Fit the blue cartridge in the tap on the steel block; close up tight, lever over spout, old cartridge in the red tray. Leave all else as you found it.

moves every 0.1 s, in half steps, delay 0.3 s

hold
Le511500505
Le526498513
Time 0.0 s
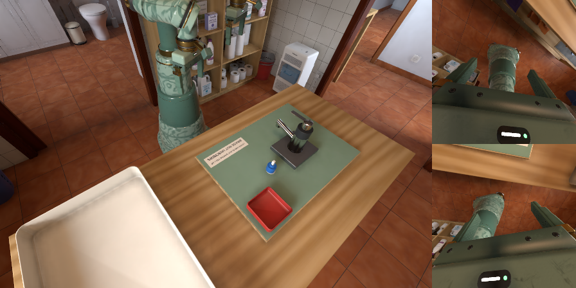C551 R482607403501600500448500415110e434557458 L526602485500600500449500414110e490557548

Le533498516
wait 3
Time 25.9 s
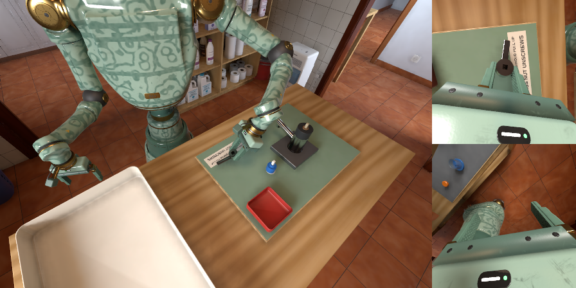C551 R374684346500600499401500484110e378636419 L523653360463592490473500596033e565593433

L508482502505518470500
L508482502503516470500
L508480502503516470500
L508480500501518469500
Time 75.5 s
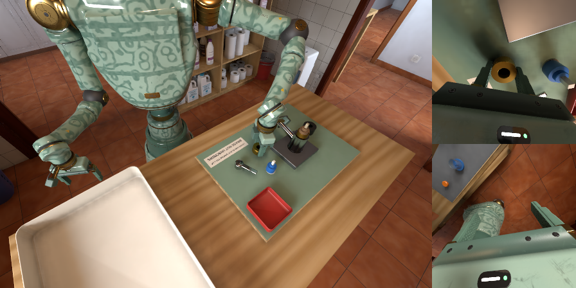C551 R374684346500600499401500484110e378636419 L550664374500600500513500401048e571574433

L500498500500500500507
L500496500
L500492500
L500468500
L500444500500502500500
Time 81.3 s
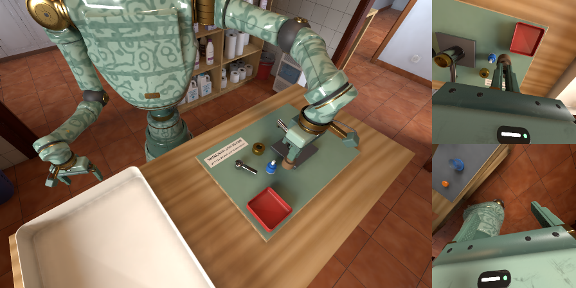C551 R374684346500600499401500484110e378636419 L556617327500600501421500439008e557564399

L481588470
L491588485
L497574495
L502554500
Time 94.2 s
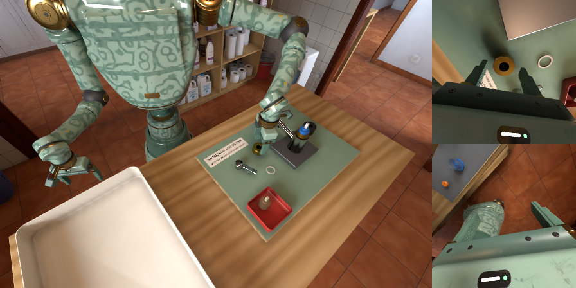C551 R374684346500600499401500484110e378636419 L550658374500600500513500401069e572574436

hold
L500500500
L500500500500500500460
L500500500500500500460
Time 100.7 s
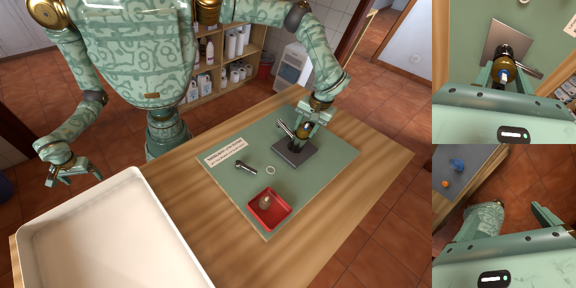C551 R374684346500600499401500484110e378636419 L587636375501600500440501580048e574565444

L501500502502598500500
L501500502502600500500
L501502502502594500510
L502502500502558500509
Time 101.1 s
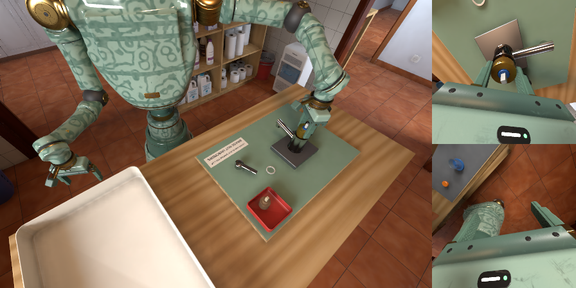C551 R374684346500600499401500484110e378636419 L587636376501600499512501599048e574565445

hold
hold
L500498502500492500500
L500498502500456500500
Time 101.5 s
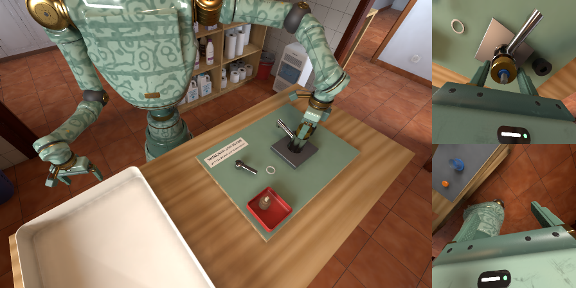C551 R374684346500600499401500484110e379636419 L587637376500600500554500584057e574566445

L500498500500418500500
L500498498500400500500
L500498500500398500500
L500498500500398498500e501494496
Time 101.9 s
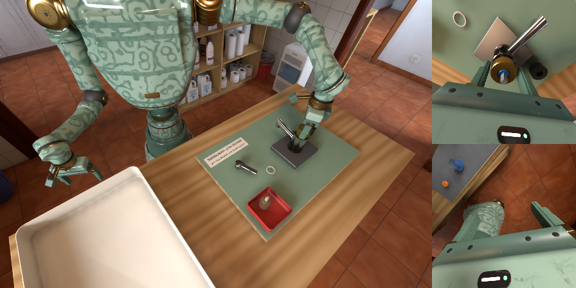C551 R374684346500600499401500484110e379636419 L587637376500600500533500594057e574566445

L500498500500398498500
L500498500500396500500
L500498500500396500500
L502498500500398500500
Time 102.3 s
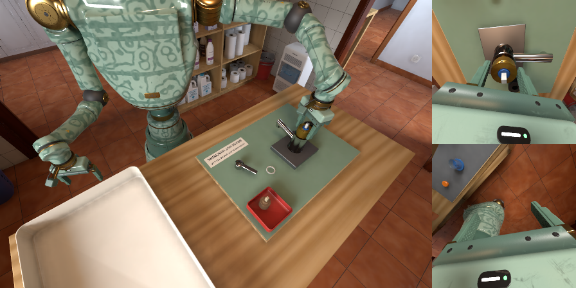C551 R374684346500600499401500484110e378636419 L587636375501600500448500586057e574565444

L500498500500398500500
L500498500500398500500
L500498500500398500500
L500500500500398500500
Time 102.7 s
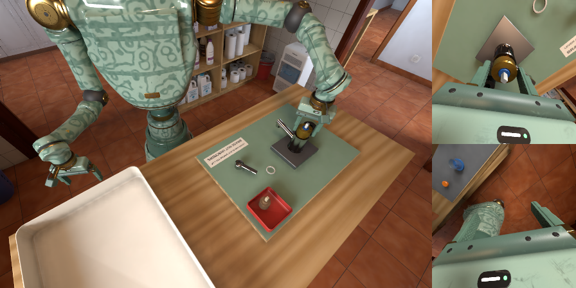C551 R374684346500600499401500484110e378636419 L587636375500600500403500523057e574565444

L500500502500398500500
L500500502500398500500
L501500502502398500500
L501500502502396500500
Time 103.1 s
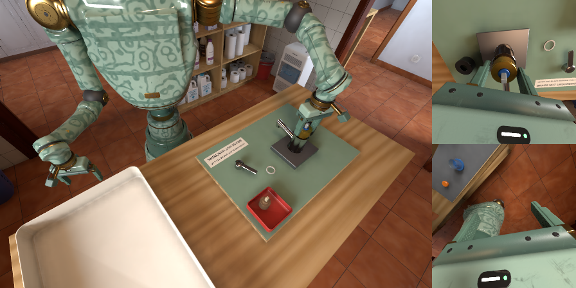C551 R374684346500600499401500484110e378636419 L587636375500600500415500448057e574565444

L500498500500396498500
L500498500500398498500
L501498502500398500500
L501500502500398500500
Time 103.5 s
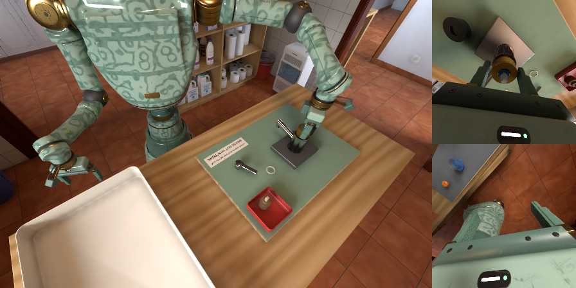C551 R374684346500600499401500484110e378636419 L588636376500600500468500405057e574565444

L500500502500406498500
L498500500500442498500
L500498500500480500500
hold
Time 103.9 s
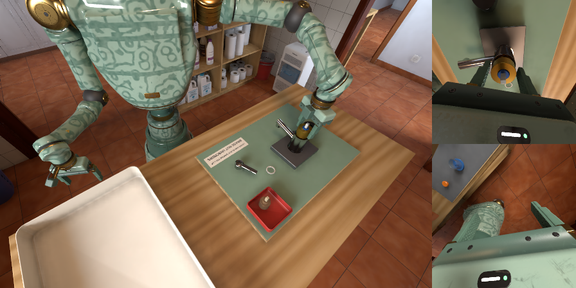C551 R374684346500600499401500484110e378636419 L588636376500600500550500414057e574565444

L500498500500500500460
L500500500500500500460
L500500500500500500460
L500500500498502500490
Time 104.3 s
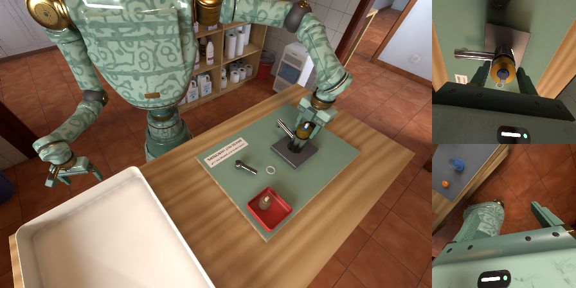C551 R374684346500600499401500484110e378636419 L588636376500600500558500419052e574565444

L500500500498508500490e501492502
L500500500500544500490e500492498
L500500498500582500500
L500500500500598500500
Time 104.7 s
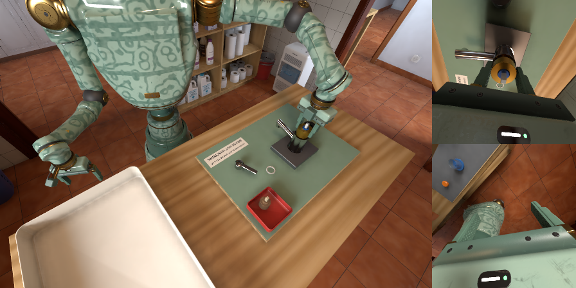C551 R374684346500600499401500484110e378636419 L588636376500600500556500417049e574564444

L498500500500602502500
L498498500500604502500
L498498500500602502500
L498498501500602502500
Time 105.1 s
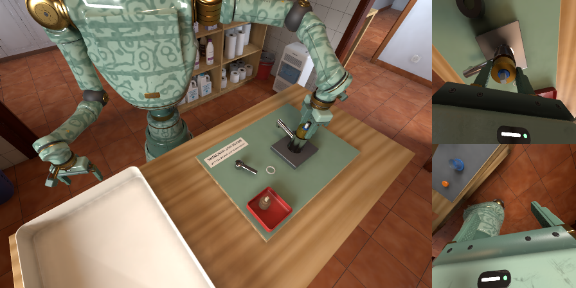C551 R374684346500600499401500484110e378636419 L588636376500600500500500400049e574564444

L498498501500602502500
L498498501500604502500
L497498503500604502500
L497498503500602502500
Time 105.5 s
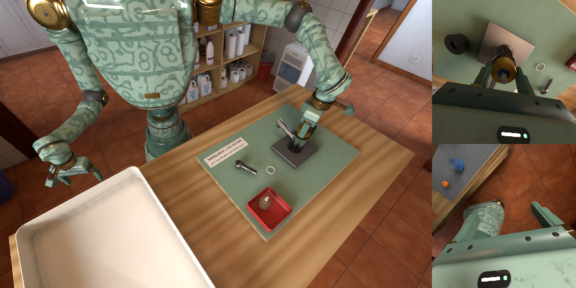C551 R374684346500600500401500484110e379636419 L588636375501600500423501437049e574565444

L499498504500602502500
L499498504501602502500
L501496504501602502500
L501498504501602502500
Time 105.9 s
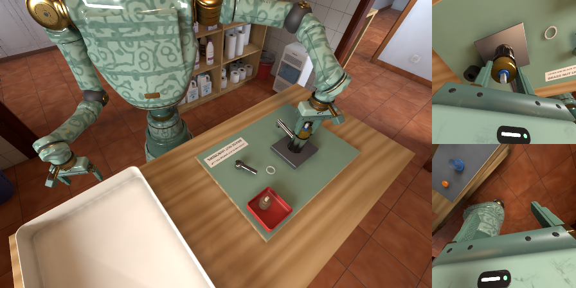C551 R374684346500600500401500484110e378636419 L587636375501600500400501501049e574565444

L501498504501602502500
L501498504501602502500
L503498505501602502500
L503498503502602500500e501496496
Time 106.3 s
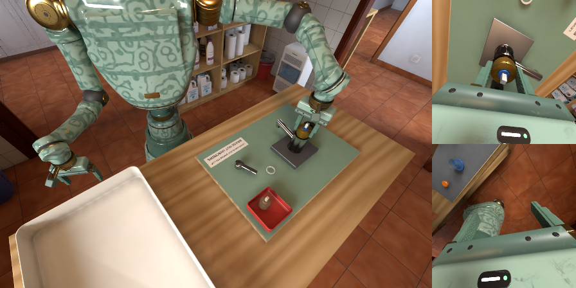C551 R374684346500600499401500484110e378636419 L587636375501600499437501578049e574566445

L503498503502602500500
L503500503502602500500
L504500501502596500510
L502500500500558500508
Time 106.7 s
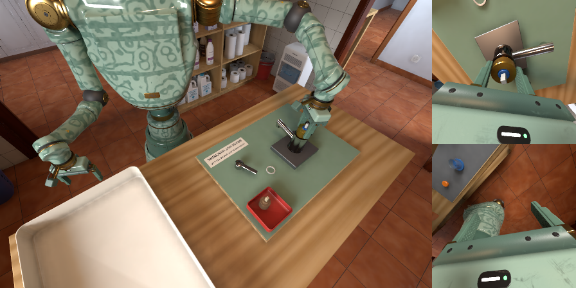C551 R374684346500600499401500484110e378636419 L587636376500600499511501599049e574565445

L502500500500520500500
hold
hold
hold
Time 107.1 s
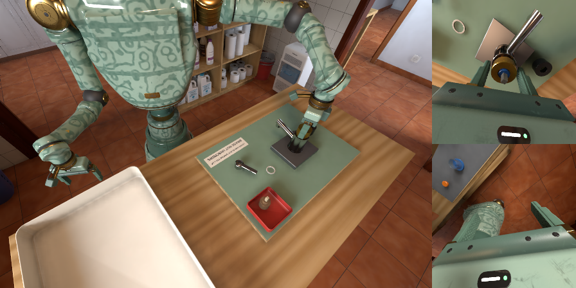C551 R374684346500600499401500484110e378636419 L587637376500600499554501584057e574565445

L500498500500456498500
L500498500502412499500
L500498500500398500500
L500498500500396500500
L500498500500396500500
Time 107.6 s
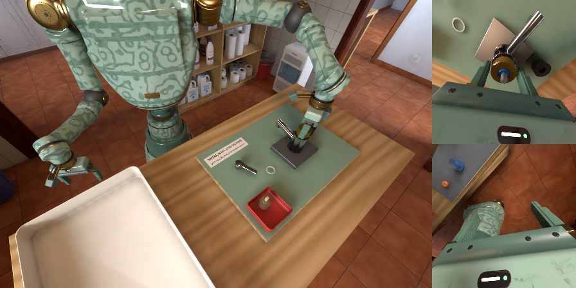C551 R374684346500600499401500484110e378636419 L587637376500600500543500590057e574565445

L500498500500398500500
L500498500500398500500
L500498500502398499500
L502498500502398499500
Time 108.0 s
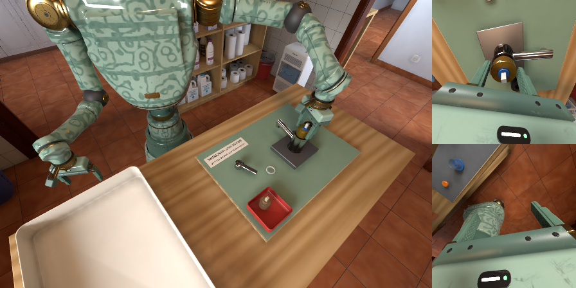C551 R374684346500600499401500484110e378636419 L587636375500600500465500594057e574565445

L500500500500396500500
L500500500500398500500
L500500500500398500500
L500500500500398500500e501494496
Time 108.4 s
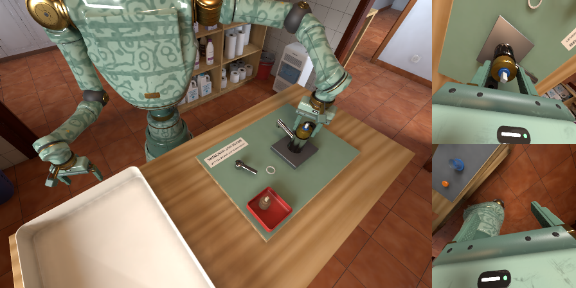C551 R374684346500600499401500484110e378636419 L587636375500600501406500533057e574566444

L500500502500398498500
L500498502500396498500
L500500502500398500500
L502500500500398500500
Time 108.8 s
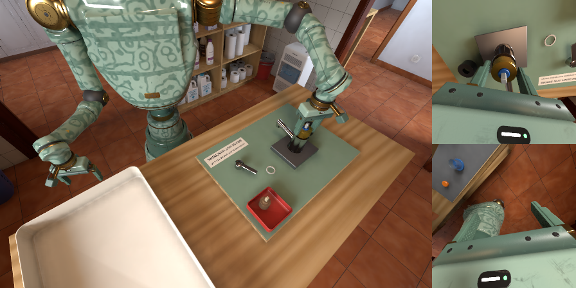C551 R374684346500600499401500484110e378636419 L587636375499600500406500466057e574565444

L502500500500398500500
L500500502500398500500
L501500502500396498500
L500500502500398498500
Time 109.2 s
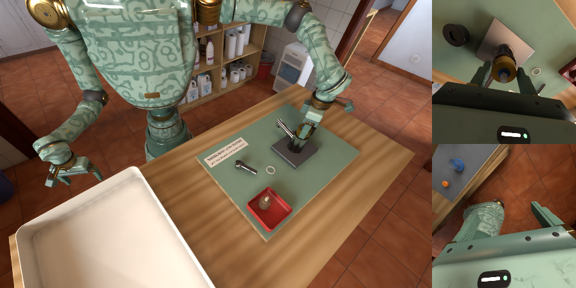C551 R374684346500600499401500484110e379636419 L588636375500600500467500406057e574565444

L500498500500406500500
L500498500500440500500
hold
hold
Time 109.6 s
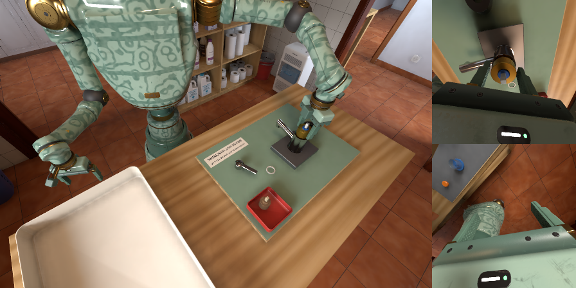C551 R374684346500600499401500484110e379636419 L588637376500600500543500410057e574565444

L500500502500500500460
L500500502500500500460
L500498500500500500490
L500498500498502500490
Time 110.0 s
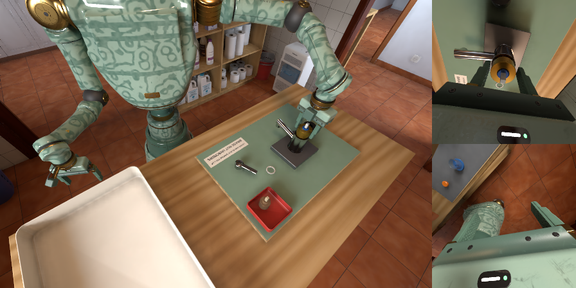C551 R374684346500600499401500484110e379636419 L588637376500600500558500419052e574565444

L500498500498508500490
L500500500500544500500
L500500500500582500500
L500498500500598500500
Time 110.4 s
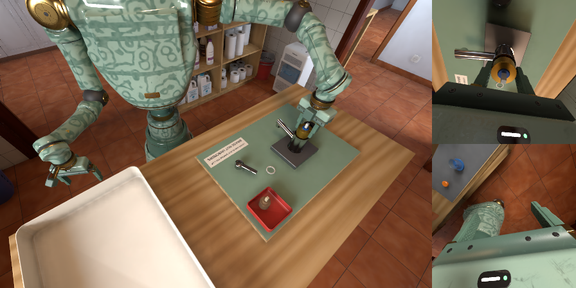C551 R374684346500600499401500484110e379636419 L588637376500600500557500418048e574565445

L500498500500602500500
L498498500500602502500
L498498500500604502500
L498498500500604502500e501496496
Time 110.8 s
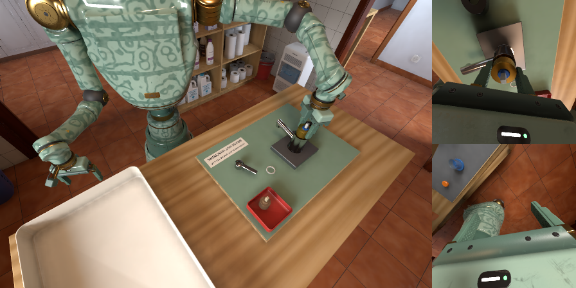C551 R374684346500600499401500484110e379636419 L588637376500600500500500400048e574565444

L498498501500602502500
L498498501500602502500
L498498501500602502500
L498496501500602502500
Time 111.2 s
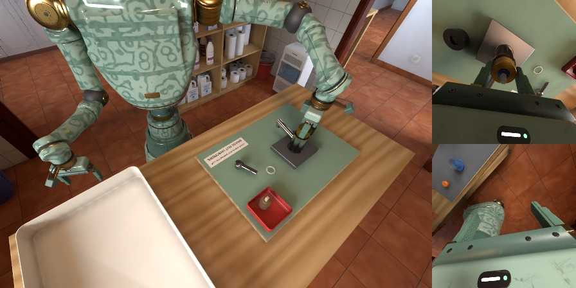C551 R374684346500600499401500484110e379636419 L588637375500600500429500430048e574565444

L500496502500602502500
L499496504501602502500
L499496504501602502500
L499496504501602502500
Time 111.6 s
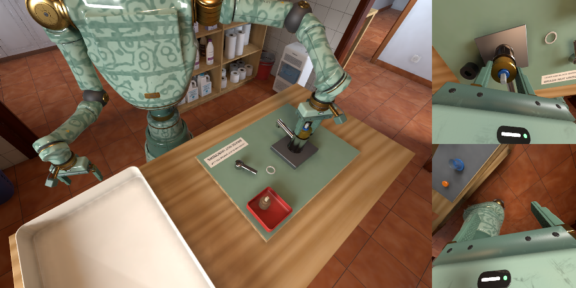C551 R374684346500600499401500484110e378636419 L587637375501600500400501501048e574565444

L501498502501602502500
L501498502501602502500
L501498502501602502500
L501498502501602502500
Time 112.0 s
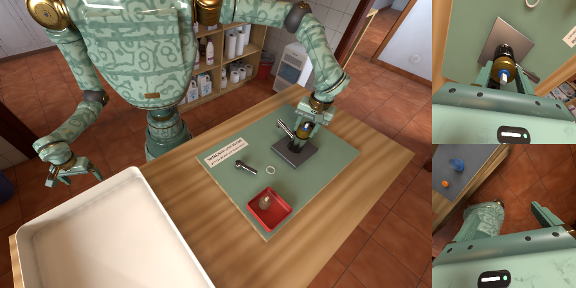C551 R374684346500600499401500484110e378636419 L587637375501600500423501564048e574565444

L501498502502604500500
L501498502502604500500e500494498
L501498502502596500510
L502498500500558500509
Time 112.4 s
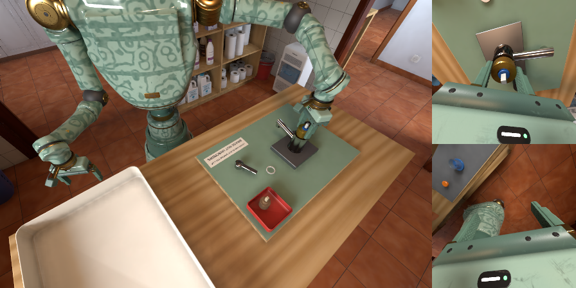C551 R374684346500600499401500484110e378636419 L587637375500600500501500600048e574566445

hold
L500500502502502500500
L498500501502494500500
L498500500500456500500
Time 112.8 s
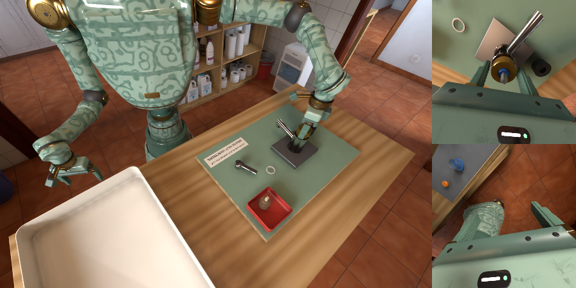C551 R374684346500600499401500484110e379636419 L587637376500600499553500584057e574565445

L500500500500416498500
L502498500500400498500
L500498500500398500500
L500498500500398500500
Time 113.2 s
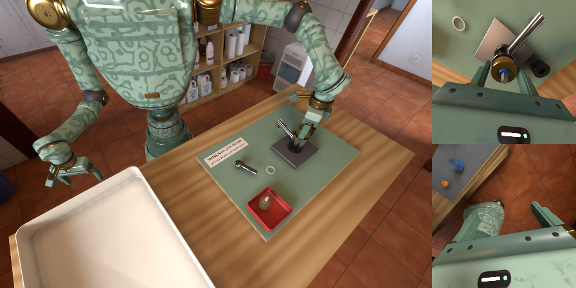C551 R374684346500600499401500484110e379636419 L587637376500600500541500591057e574565445

L500498500500398500500
L500498500500398500500
L500498500500396500500
L500500500502396500500
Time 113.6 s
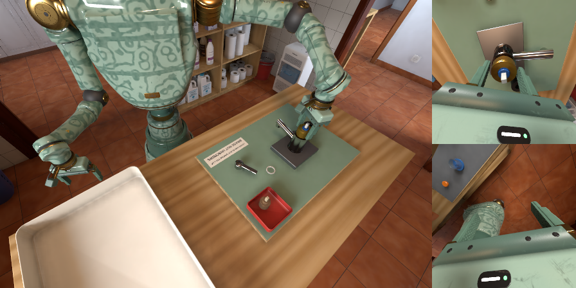C551 R374684346500600499401500484110e379636419 L587636375500600500457500590057e574565444

L500500500502398500500
L500500500500398498500
L500500500500398498500
L500500502500398500500
